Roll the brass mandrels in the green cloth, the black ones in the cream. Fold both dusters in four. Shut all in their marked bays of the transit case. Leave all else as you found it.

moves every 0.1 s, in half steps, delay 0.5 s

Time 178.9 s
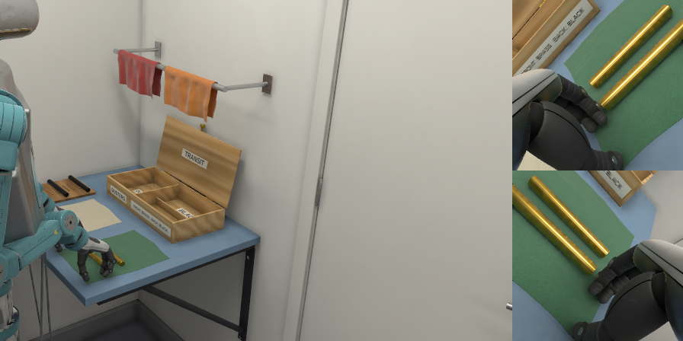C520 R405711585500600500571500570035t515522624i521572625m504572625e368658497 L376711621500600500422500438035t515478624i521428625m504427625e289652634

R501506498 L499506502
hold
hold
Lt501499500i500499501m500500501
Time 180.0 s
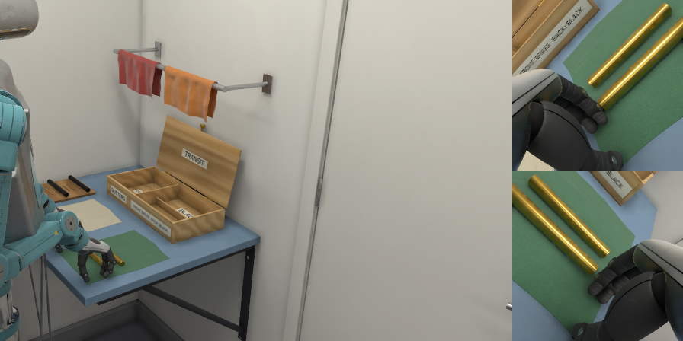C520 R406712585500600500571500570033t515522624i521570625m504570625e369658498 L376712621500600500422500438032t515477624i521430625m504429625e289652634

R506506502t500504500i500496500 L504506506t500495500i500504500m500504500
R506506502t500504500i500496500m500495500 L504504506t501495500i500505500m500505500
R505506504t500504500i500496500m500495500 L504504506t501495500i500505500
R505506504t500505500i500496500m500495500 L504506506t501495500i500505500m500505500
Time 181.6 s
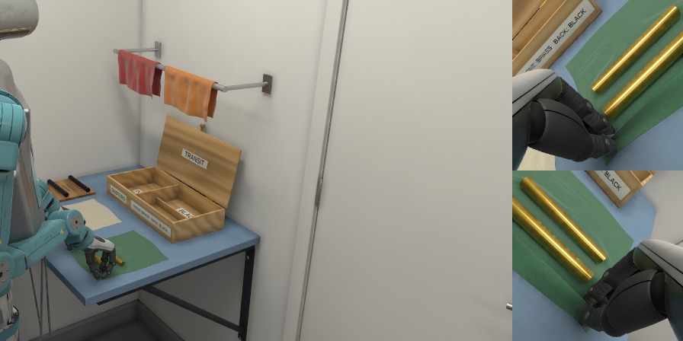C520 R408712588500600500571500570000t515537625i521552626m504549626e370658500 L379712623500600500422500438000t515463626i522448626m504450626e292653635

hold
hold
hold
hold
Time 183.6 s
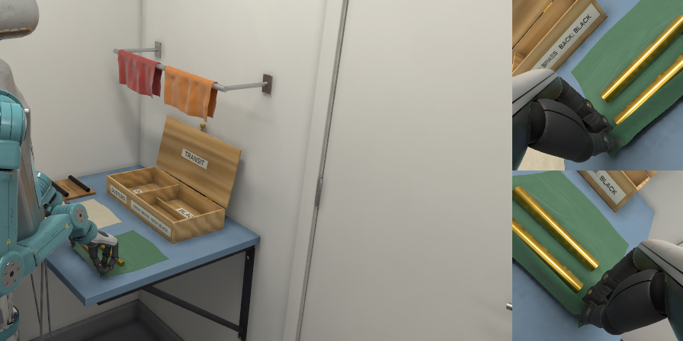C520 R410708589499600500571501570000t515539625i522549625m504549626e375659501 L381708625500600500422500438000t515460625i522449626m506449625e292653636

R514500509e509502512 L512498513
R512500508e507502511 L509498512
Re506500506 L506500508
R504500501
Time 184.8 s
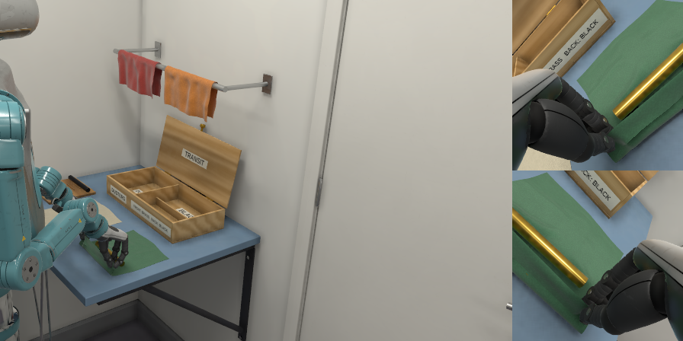C520 R416706594499600500571501570000t515539625i522549625m504549626e383659505 L386706630500600500422500438000t515460625i522449626m506449625e297654638

hold
hold
hold
R506498502 L503500503
R509498505 L506500506
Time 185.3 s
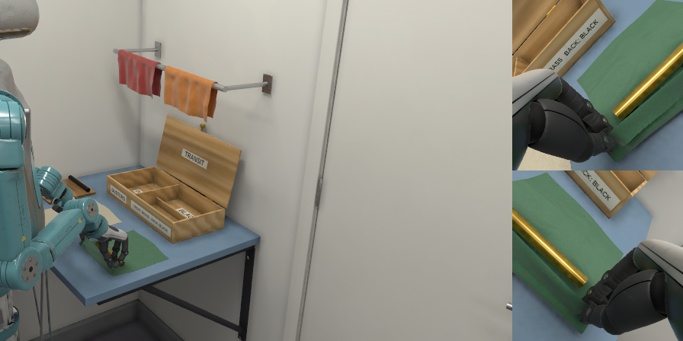C520 R416706594499600500571501570000t515539625i522549625m504549626e383659505 L386706630500600500422500438000t515459625i522449626m506449625e297654638

R512498508e512500508 L509500510
R514500509501502498500e521498507 L512500513
R516500510e527498507 L514500514
R515500512e526498509 L514500514
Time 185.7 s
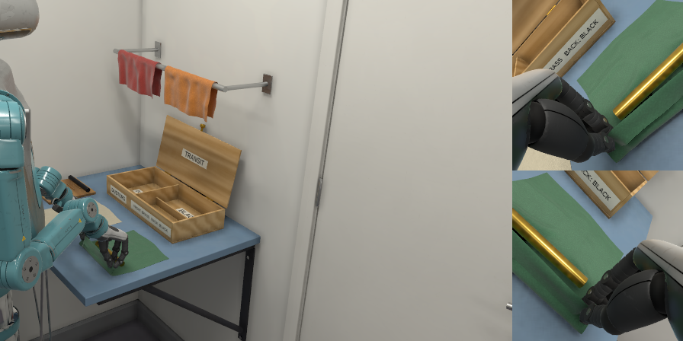C520 R416706594499600500571501570000t515539625i522549625m504549626e383659505 L386706630500600500422500438000t515459625i522449626m506449625e297654638

R517498512 L514500514
R517500512 L514500514
R517502512 L514502515
R517502512 L516502516
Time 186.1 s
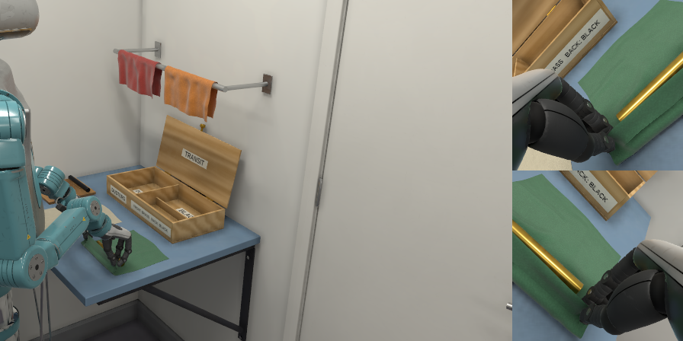C520 R418706596500600500572500570000t515539625i522549625m504549626e386659507 L389706632500600500422500438000t515459625i522449626m506449625e299654639

R517502512 L516502514
R517504512 L514504514
R516506510 L511506512
R514506509 L509506510
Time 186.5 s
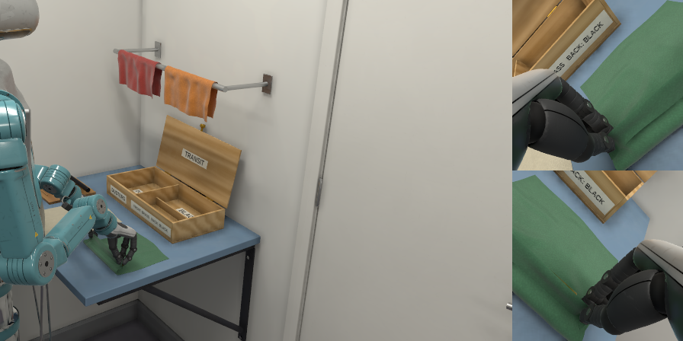C520 R421706599500600500572500569000t515539625i522549625m504549626e390659510 L392706634500600500422500438000t515459625i522449626m506449625e302655640

R510508508 L509506510t506461478
R509508505 L507506509
L504506506
hold
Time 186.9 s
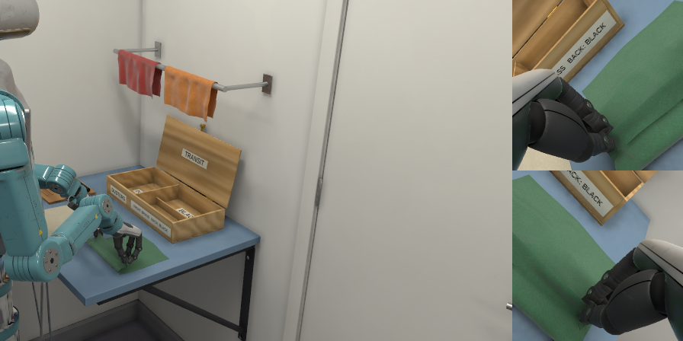C520 R425707602500600500572500570000t515539625i522549625m504549626e392659513 L395707637500600500422500438000t515459625i522449626m506449625e304655641

R503500499
hold
hold
hold
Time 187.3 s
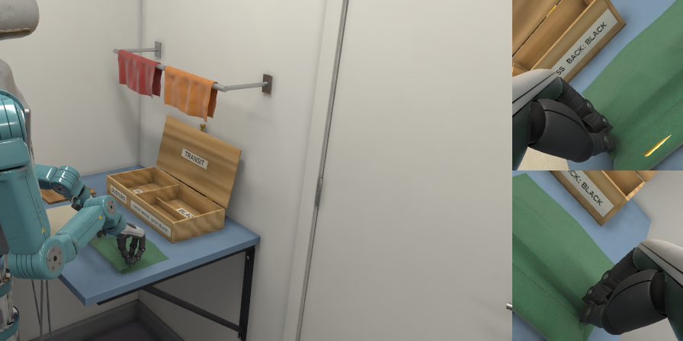C520 R427708604500600500572500570000t515539625i522549625m504549626e393659515 L397708639500600500422500438000t515459625i522449626m506449625e306655642

hold
hold
hold
hold
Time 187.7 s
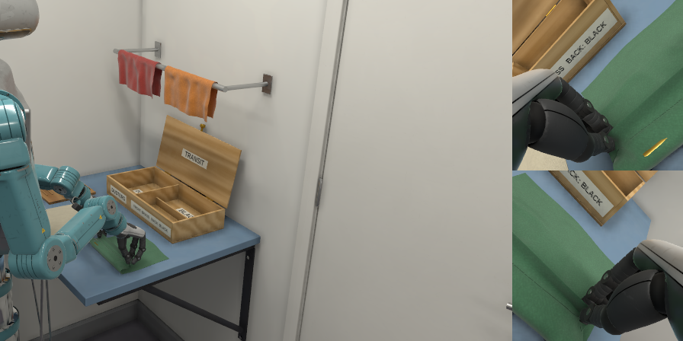C520 R427708604500600500572500570000t515539625i522549625m504549626e393658515 L397708639500600500422500438000t515459625i522449626m506449625e306656642

hold
hold
hold
R502502501495500502500 L499502502497498503500
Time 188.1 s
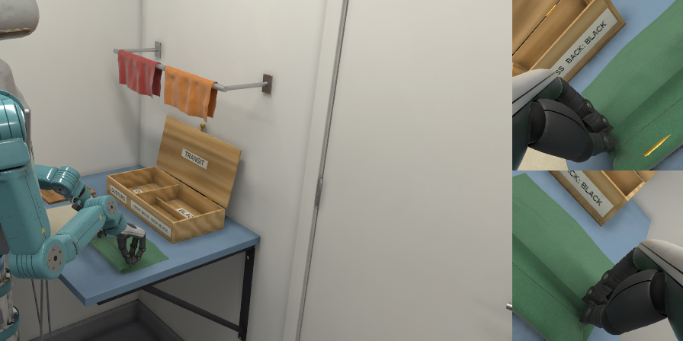C520 R427708604500600500572500570000t515539625i522549625m504549626e393658515 L397708639500600500422500438000t515459625i522449626m506449625e306656642

R504504501492500506500 L501504503494500506500
R506506502490500509500 L503504503492500510500
R504508501490500511500 L503506503492500512500
R504506501490500509500 L503506503492500512500
R502504501493500508500 L503504503493500508500
R502502501496500505500 L501502503496500505500
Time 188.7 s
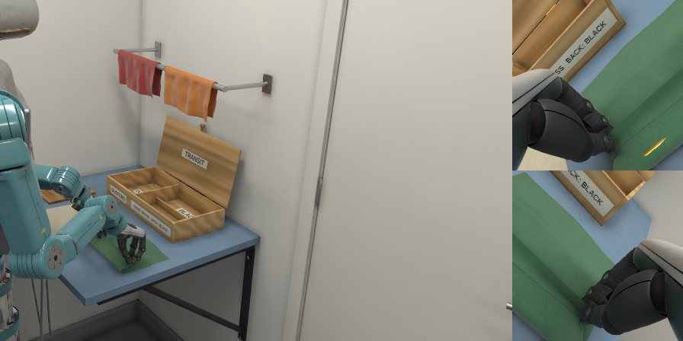C520 R427708604499600499572501570000t515539625i522549625m504549626e394658516 L397709639499600499422499437000t515459625i522449626m506449625e306656642

hold
hold
Rt505537481i496477488m501487493 Lt505464481i496525487m499512493
Rt503521490i498491495m500497496 Lt503480491i498511495m499503497
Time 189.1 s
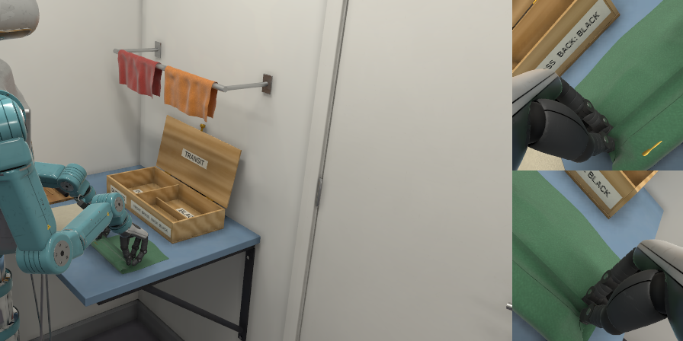C520 R427710604492599492571511569000t515539625i522549625m504549626e396658520 L397710639492599493422489438000t515459625i522449626m506449625e310656643

Rt501499498i499510501m500511500 Lt501502498i499492500m498491499
Rt501490500i500516501m500516500 Lt500511500i499486501m498487500
Rt501487500i499518500m501516500 Lt501514500i500483500m498487500
Rt500488501i500511499m500509500 Li500489499
R500500500t500495500i500503499m500503500 Lt500505500i500497499m500498500
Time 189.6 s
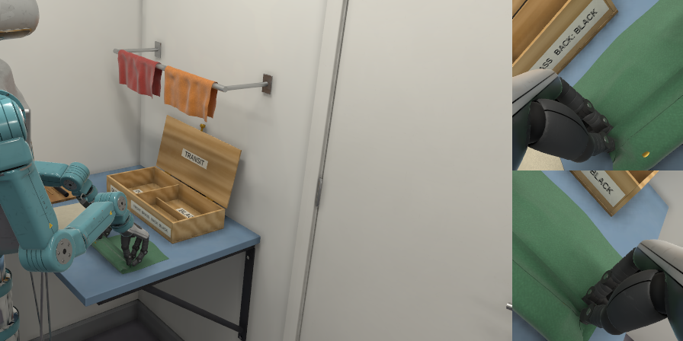C520 R427710604490599490571514569000t515539625i522549625m504549626e397657521 L397710639489599492423487438000t515459625i522449626m506449626e311656643

Rt500499500m500499500
Rt500501500i500498500m500499500 Lt500499500i500502500
hold
hold
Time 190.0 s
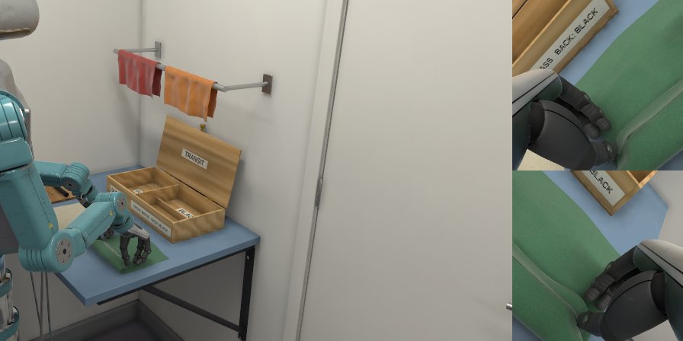C520 R427710604490599490571514569019t515531624i521565626m504564625e397657521 L397710640489599492423487438019t515469624i521435626m504436625e311656644

hold
R504494501 L501494503
R508488503 L504488508
R511484504 L504484512
R510482501 L503482510
R507478498503500497500 L498480506501500496500
R504476495505500493500 L495478502505500493500
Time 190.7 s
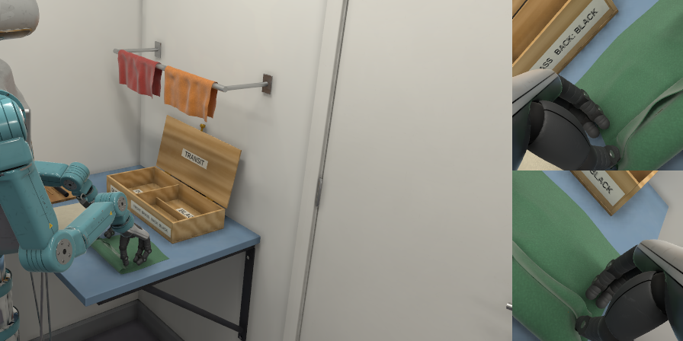C520 R427710604490599490571514569021t515529624i521565625m504565625e397657521 L397710639489599492423487438021t515471624i521435625m504435625e311656644

R502478494507500492500e507500479 L493476502507500492500e486494510
R500478494507500492500e513498475 L495476502507500492500e486494510
R503478492506500494500e515496476 L495478502505500493500
R501480492506500494500e512496479 L493480502505500493500
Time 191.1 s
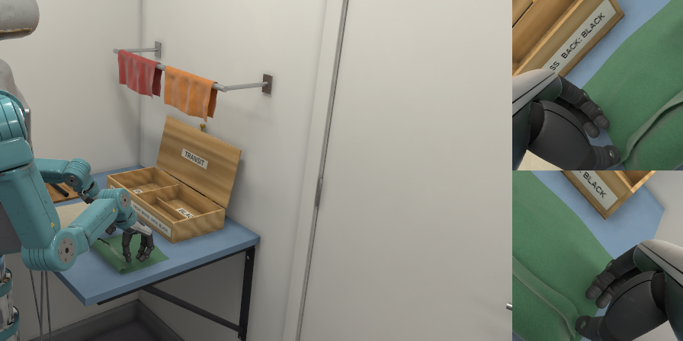C520 R429707604490599490571514569021t515529624i521565625m504565625e398657521 L398707641489599492423487438021t515471624i521435625m504435625e312655645

R498482493506500494500 L491484501506500494500
R498486493504500495500 L493486502506500496500
L496492501
hold
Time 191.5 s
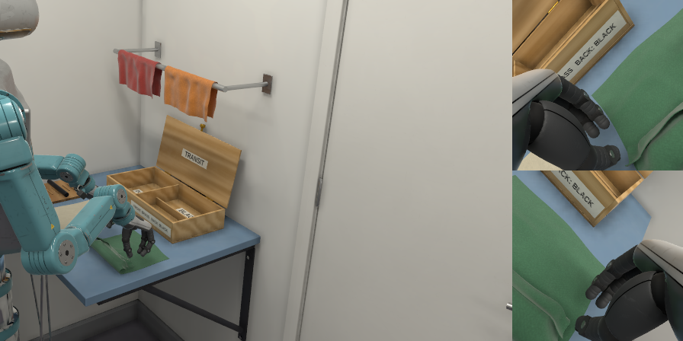C520 R430702603496600495572506569021t515529624i521565625m504565625e399657517 L397702642495600496422494438021t515471624i521435625m504435625e309654647

R500500500
hold
hold
Rt514504500i501512502m500505502
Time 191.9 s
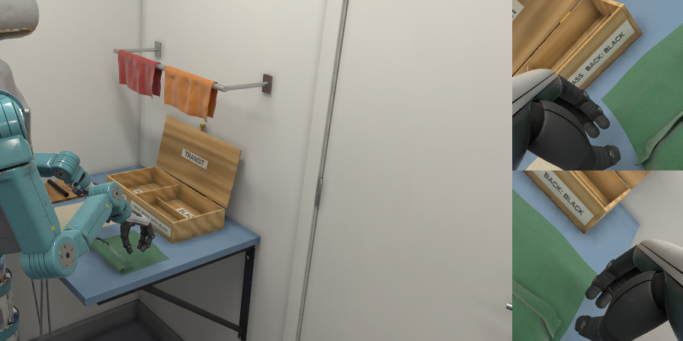C520 R430698602500600500572500569021t515529624i521565625m504565625e401657513 L396698643500600500422500438021t515471624i521435625m504435625e305654647

Rt539523492i502541498m499529505
Rt550542477i504559487m500561497
Rt538556461i504563472m500574482
Rt505558455i503540475m501561472
Rt492539468i502521483
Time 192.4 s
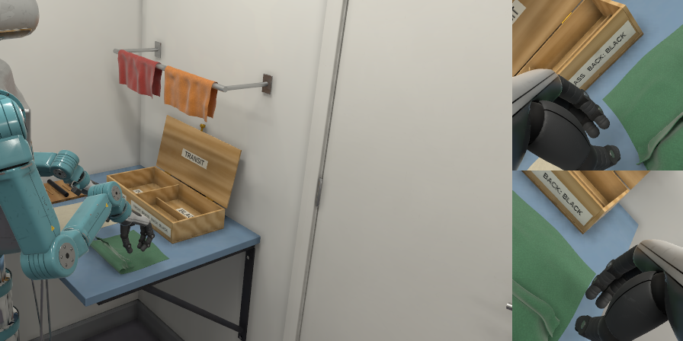C520 R430697602500600499572500569021t515529624i521565625m504565625e400657513 L395698643500600500422500438021t515471624i521435625m504435625e305654647

Rt492519483i501508492
Rt493506496m500503496
R498500499502498501500t495502500
R494504500503496499500i500501499 L496500505501504498500
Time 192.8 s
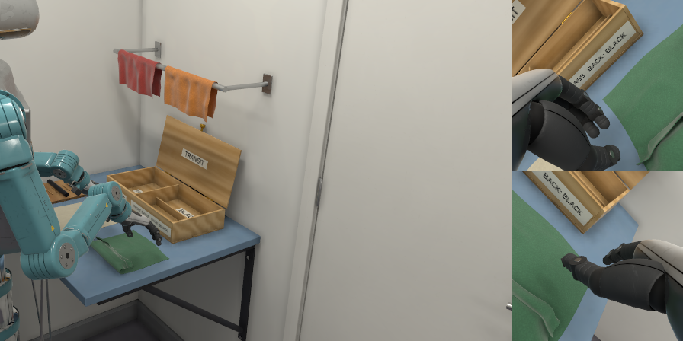C520 R430697602500600499572500569042t570574598i525629610m504632620e400657513 L395698643500600500422500438021t515471624i521435625m504435625e305654647

R488510498505494498500m500501499 L495498509501510498500
R482512498506492496500 L492498512501514498500
R481512500506492496500 L491498514499516496500
R479514499508490496500 L490498518499516496500
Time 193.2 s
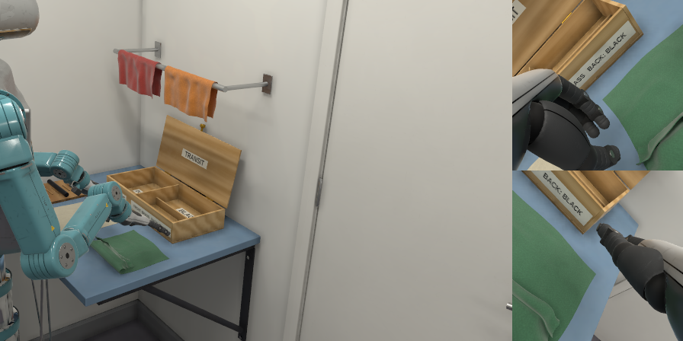C520 R430697602500600500572500570030t559603574i527643598m504653603e400657513 L395698643500600500422500438021t515471624i521435625m504435625e305654647

R477516498508488494500 L488498517501516498500
R473516497508488494500 L488496517501518498500
R473516497510488495500 L487496519501520496500
R473518497510488495500 L486496521501522496500
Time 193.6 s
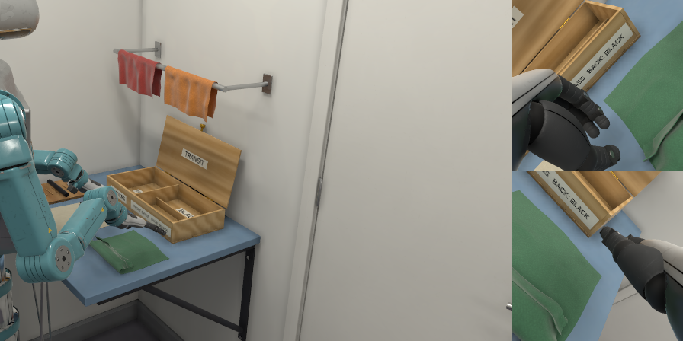C520 R427699602503600503568496573030t555603575i527643597m504654602e399657510 L394697645501600501417501444021t515471624i521435625m504435625e303652650

R471518498510488495500 L486496521501522496500
R472518496510486495500 L486498521499520496500
R472520496510486495500 L486498521499522496500
R472520496508486494500 L486496521501522496500
